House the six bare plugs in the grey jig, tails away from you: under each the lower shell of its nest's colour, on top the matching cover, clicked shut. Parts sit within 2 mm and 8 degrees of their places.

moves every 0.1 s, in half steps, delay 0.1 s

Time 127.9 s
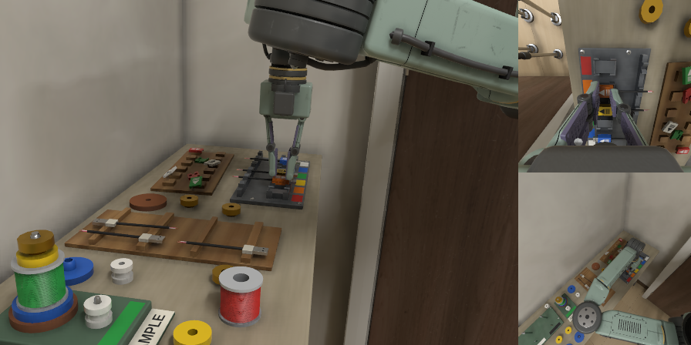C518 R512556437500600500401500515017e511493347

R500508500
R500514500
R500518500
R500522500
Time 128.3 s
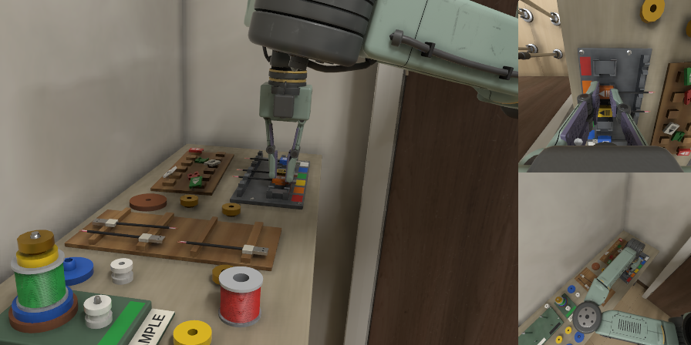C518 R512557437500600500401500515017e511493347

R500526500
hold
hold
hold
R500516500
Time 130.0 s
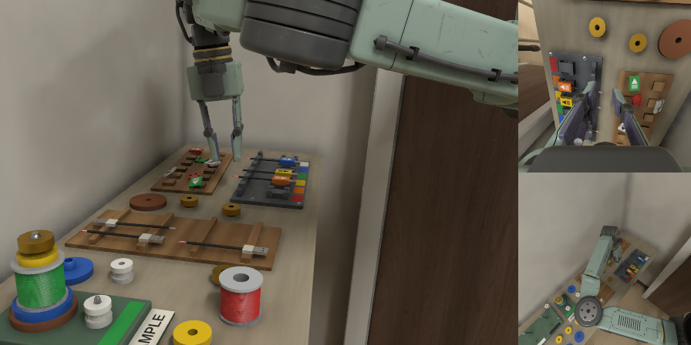C518 R482550436520598502402520504026e508496353

R431530498501492491500
R460526499501496496500
R484520499
R497512501
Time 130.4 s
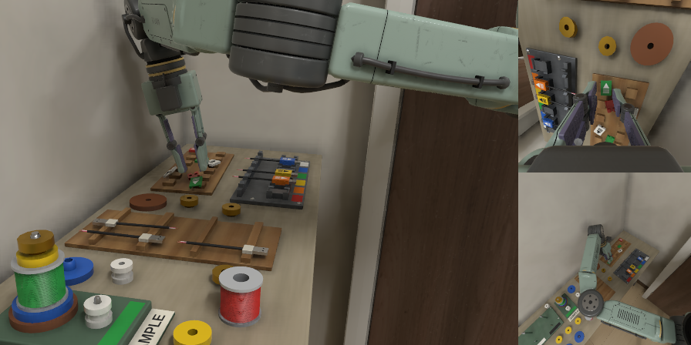C518 R472555436525597503403525500026e506500358

hold
hold
hold
hold
R499494502502510501509
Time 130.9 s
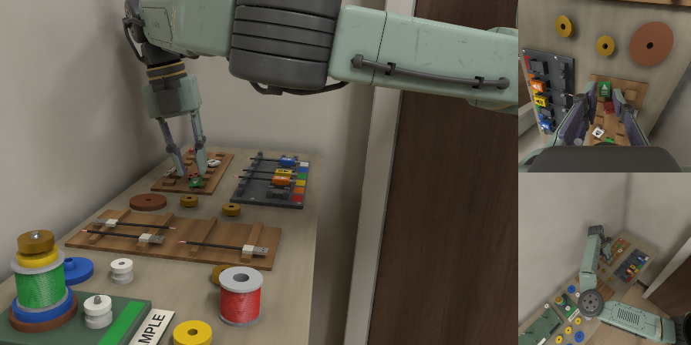C518 R472556436524597503403524500026e506500358

R498490506505522503500
R495488514508544506500
R495488521513564506500
R495490525517582507500
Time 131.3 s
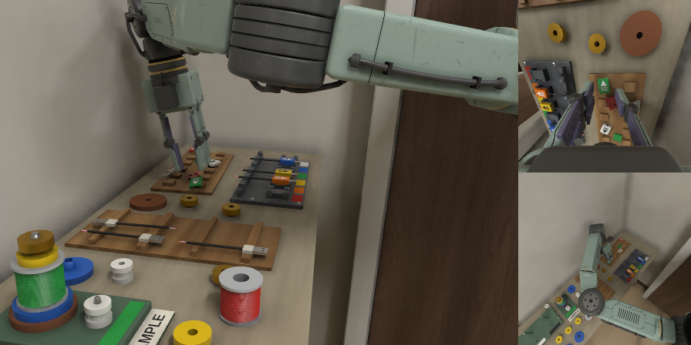C518 R471554438522598502406520529035e505500360

R495494528523592506500
R492502529523596502500
R492508529523596499500
R495512525519586496500
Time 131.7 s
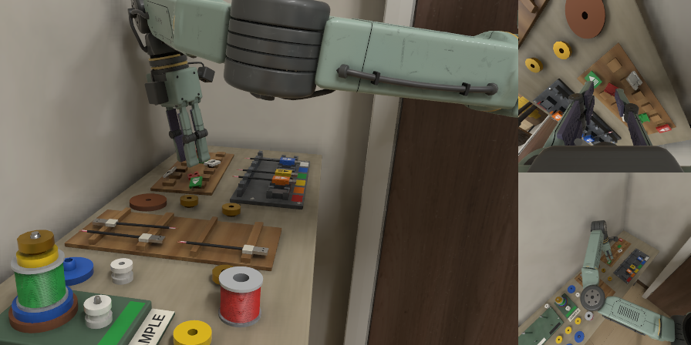C518 R470553444522598503444510582035e503503365

R496512519516570494500
R498510513509544497500
R499510509504524498500
R499506502503510499500
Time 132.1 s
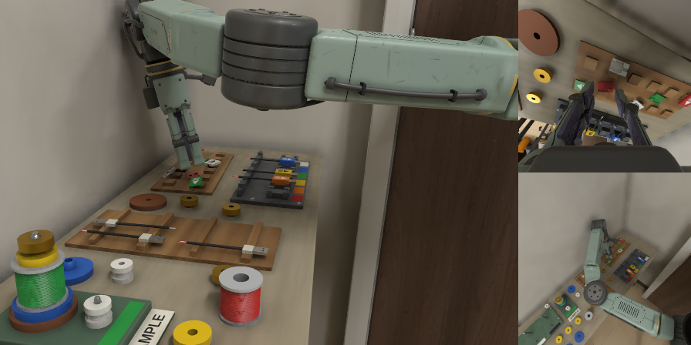C518 R469555447525597503475504597035e502506369

hold
R500500500
hold
hold
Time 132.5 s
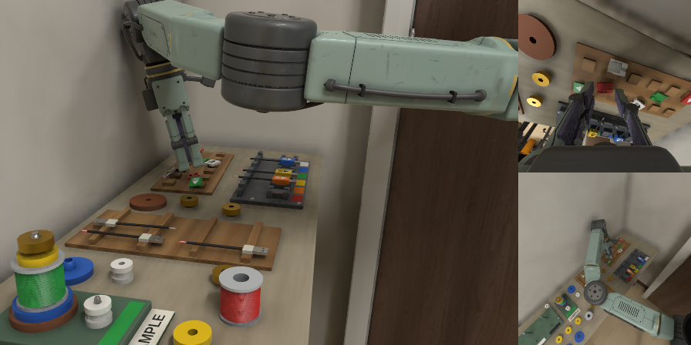C518 R469556447525597503478503598035e502507370

hold
R502508501497500498500
R503518502493500495500e497494515
R505526503e498488513
R504526501
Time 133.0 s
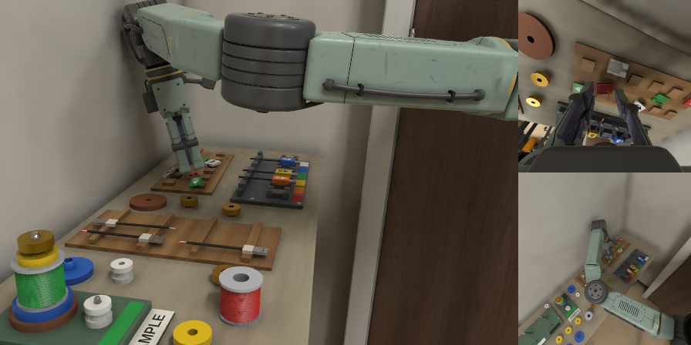C518 R470558447527596500478506597035e502505372

R506518499
R503506499500498500490
hold
R500502500
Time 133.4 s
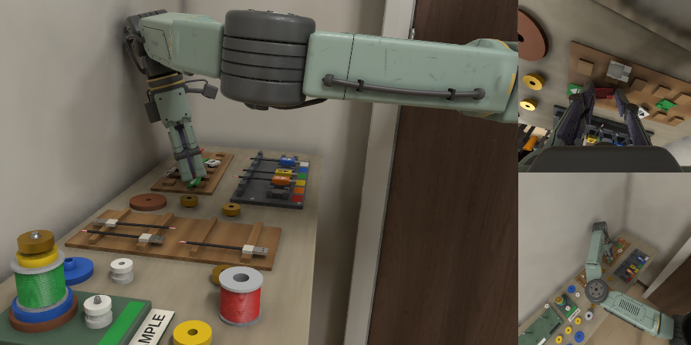C518 R471561447527596500478507597031e502506371

hold
R499502502500500500492
hold
R497498501
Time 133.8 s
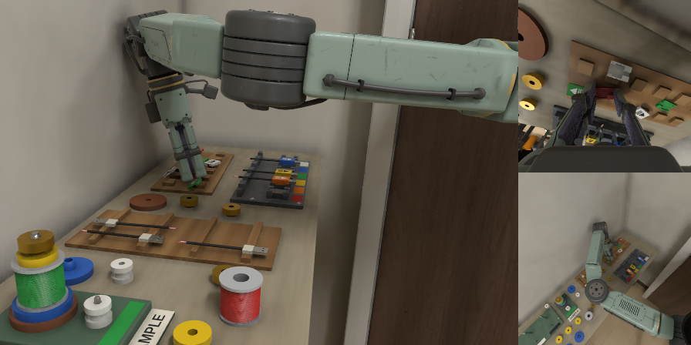C518 R471561447527596500478507597029e502506371

R496486499500500500504
R497470498500498500500
R517456490499484504500
R542452478499462509500
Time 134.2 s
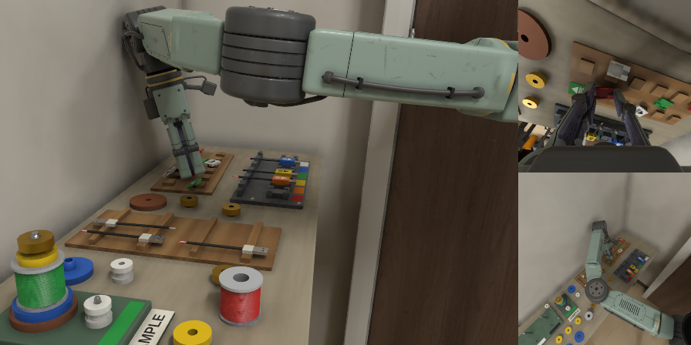C518 R470559447527596500477507597029e502505371

R578454461497434515500
R604464448495414518500
R620482442490402518500
R620502442487402515500
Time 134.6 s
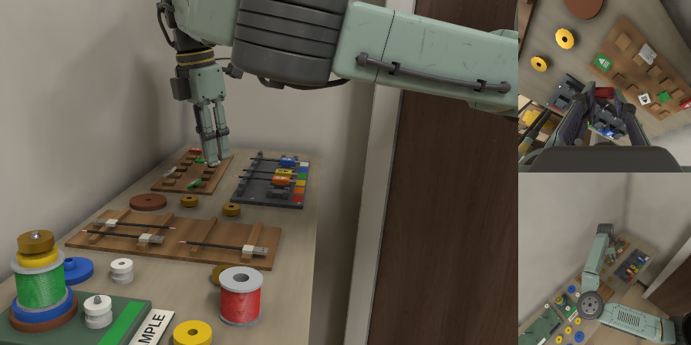C518 R487549439513599507433503575029e511494347

R611522445486410513500
R594536453486426510500
R563534468489448505500
R537524482494468501500e505492493
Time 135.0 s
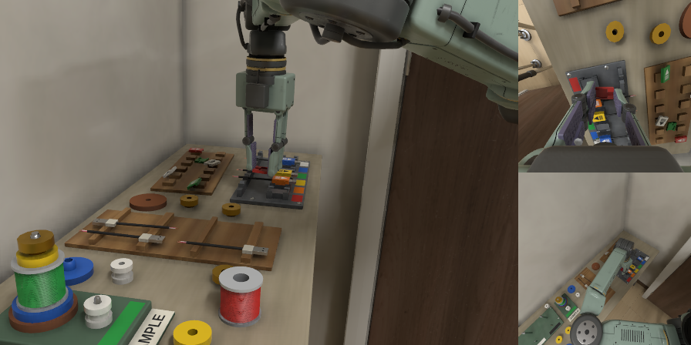C518 R508554429500600502403500525029e518485338

R516512491498484499500e499500497
R505504496498494499500e498502496
R501502498
hold
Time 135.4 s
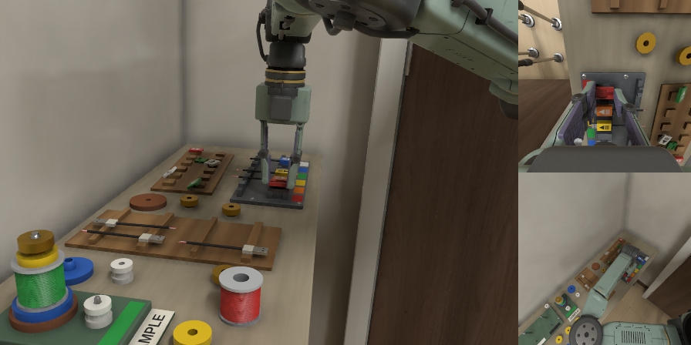C518 R511556427500600500401500515029e518485337

hold
R499504502
R501508503
R501510503
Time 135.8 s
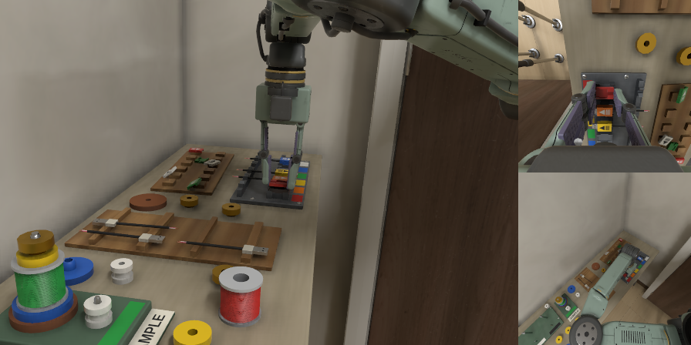C518 R511557427500600500401500515029e518486338

R500510500
R500508500
hold
hold
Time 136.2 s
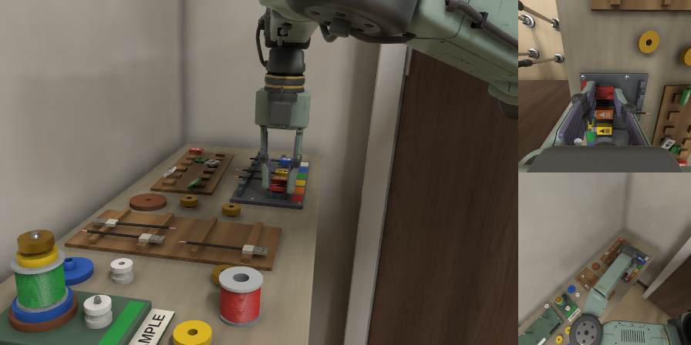C518 R511559427500600500401500515029e518486338

hold
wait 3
R500500500500500500510
R500500500500500500506
hold
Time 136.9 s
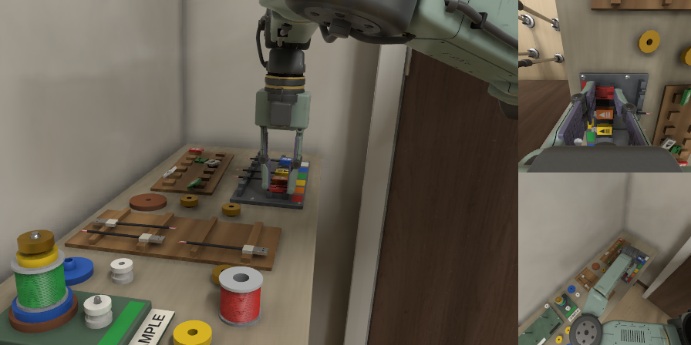C518 R511559427500600500401500515033e517486338

hold
R500496500
R500488500
R497474491500508500485
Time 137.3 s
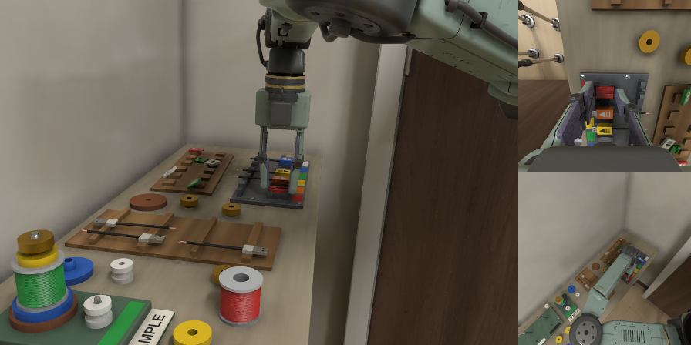C518 R511558427500600500401500515036e518486338

R494458477500522500500
R489458449500542500500
R483472423500564500500
R480488406500580500500
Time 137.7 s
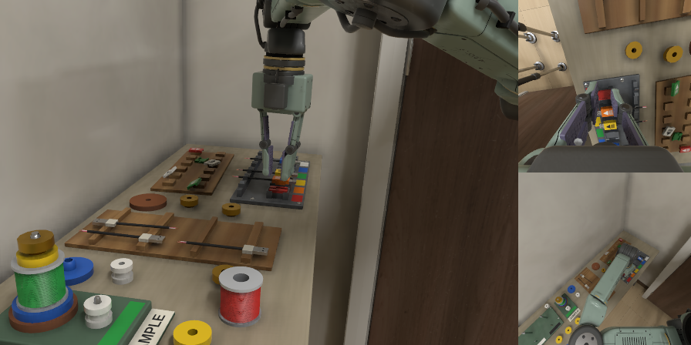C518 R509551420500600500406500535021e521485333

R479494398500588500500
R479498398500588500500
R477502399498586499500
R477510399497588501500
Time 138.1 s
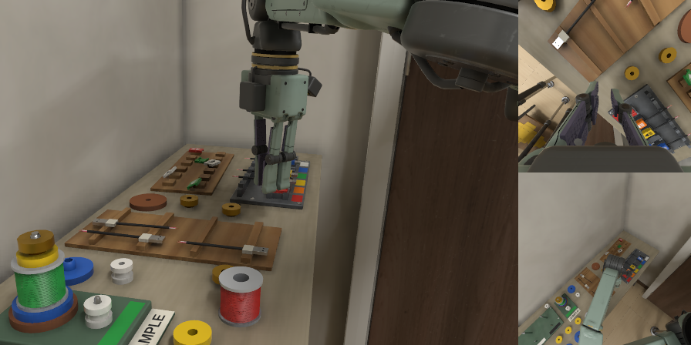C518 R504550397500600501449499586021e538495313

R477520399497586501500
R480528406499582502500
R484528421500568500500
R488524443498550499500
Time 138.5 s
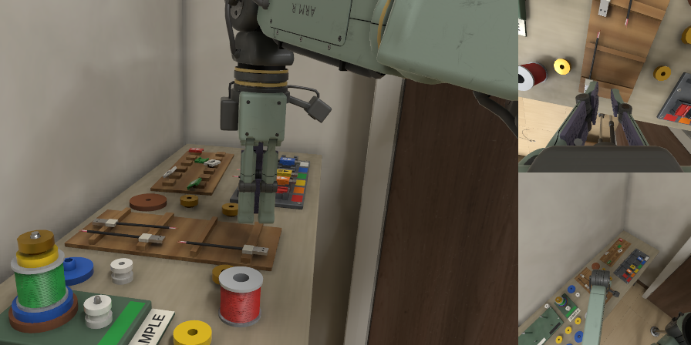C518 R500554378500600501503499600021e551505304

R493518471497528501500
R497512491
hold
R498500499500500500500
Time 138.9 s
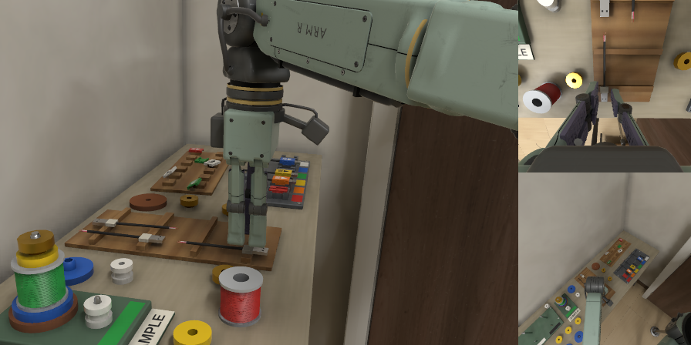C518 R499557375500600500515500599021e553506303

hold
hold
R502500501
hold
hold
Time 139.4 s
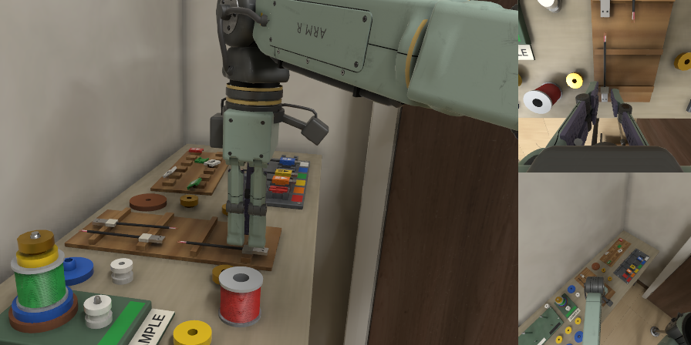C518 R499557374500600500515500599021e553506303

hold
R500514500
R500526500
R500524500
R500510500500500500489
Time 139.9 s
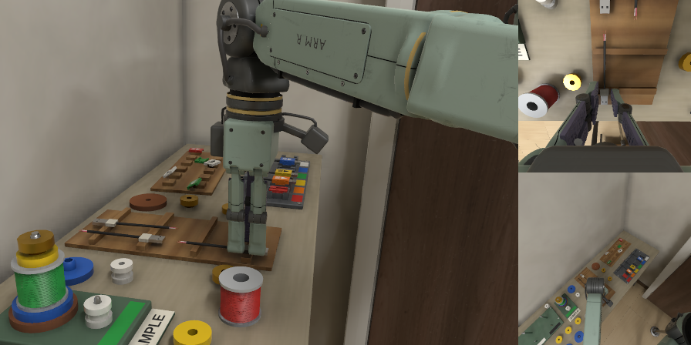C518 R499560374500600500515500599021e553508302

hold
hold
hold
hold
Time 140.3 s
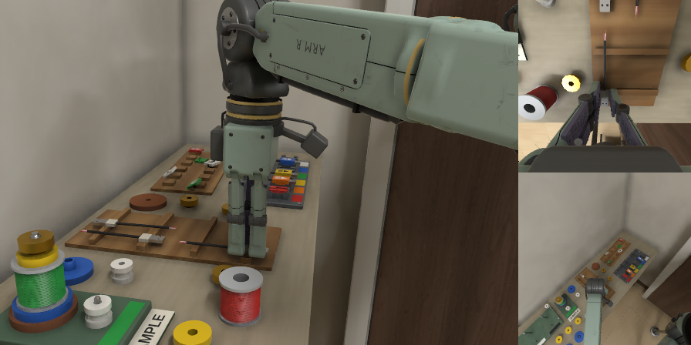C518 R499561375500600500515500599015e553508302

R500500500500500500494
R500500500500500500504
R500492500
R501480503
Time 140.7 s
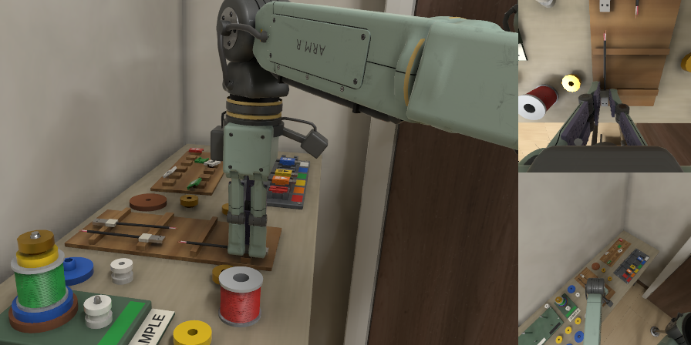C518 R499560375500600500515500599014e553508302

R504468522
R509462547
R517464580
R523468604
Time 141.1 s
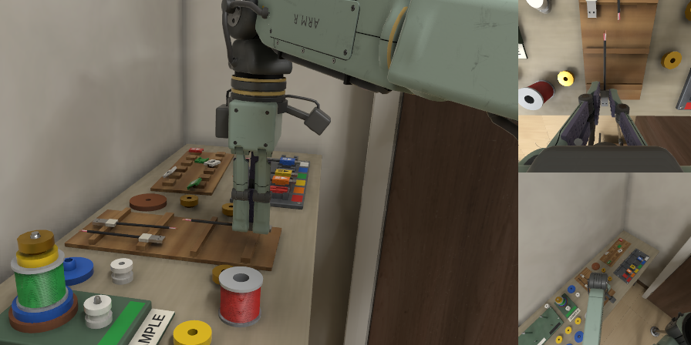C518 R501553383500600500515500599014e547503306

R526476620
R528484624
R528494624
R528502621
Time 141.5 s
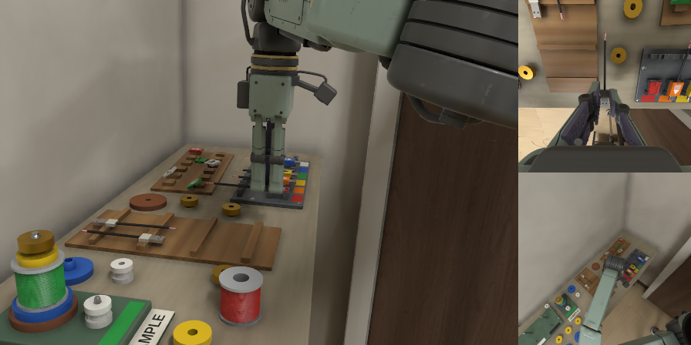C518 R507549408500600499515501599014e528497321

R524516606
R520526587
R511530554
R506526526
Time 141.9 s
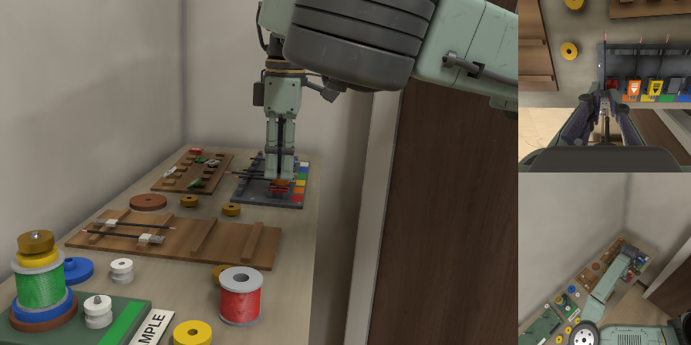C518 R511554426500600499515501599014e516496336

R502516508
R501506503
hold
hold
R498504499
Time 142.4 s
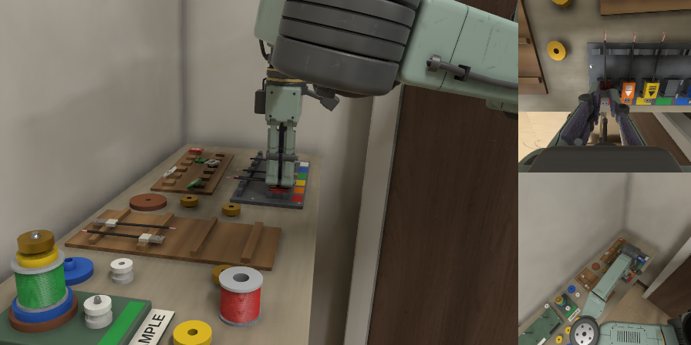C518 R511556427500600500515500599014e516497337

R498508499
R500512500
R500510500
R500508500
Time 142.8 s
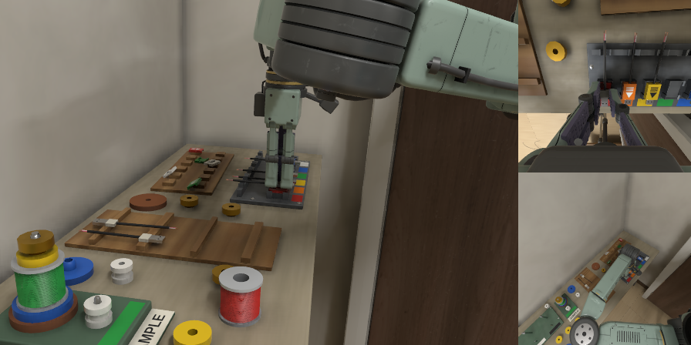C518 R511558427500600500515500599014e515498337

R500506500
hold
hold
hold
